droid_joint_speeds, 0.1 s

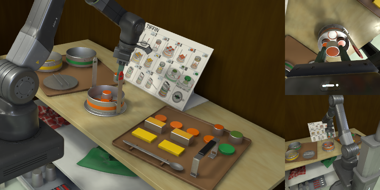R joints -7 38 86 9 62 50, 532 23 910, -11 13 -99, -75 -67 0, 40. Torso joints 434. Base. Camera -431 -1011 1552, 65 60 -46, 71 -69 10

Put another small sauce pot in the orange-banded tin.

[-0.36, -0.12, 0.46, 0.08, -0.38, 0.26, 0.75, 0.000, 0.000, 0.000, 0.00]
